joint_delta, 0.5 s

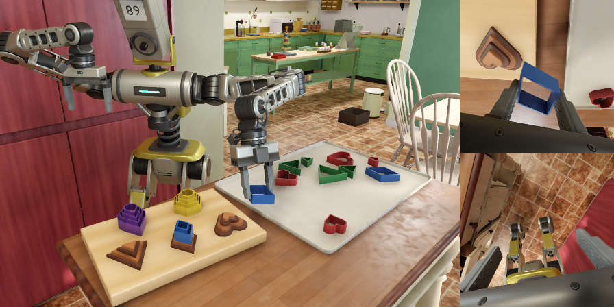R joints 127 36 -90 112 -54 98 -102, 325 -106 252, 0 0 -100, 0 -100 0, 110. L joints 120 65 -119 92 87 -78 -124, 505 423 114, 26 16 -95, -52 85 0, 50. Torso joints 401. Base. Camera 1267 469 546, -91 -14 -40, -16 99 1

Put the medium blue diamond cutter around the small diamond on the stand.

R499501500501500499500500 L440294541348583540392496
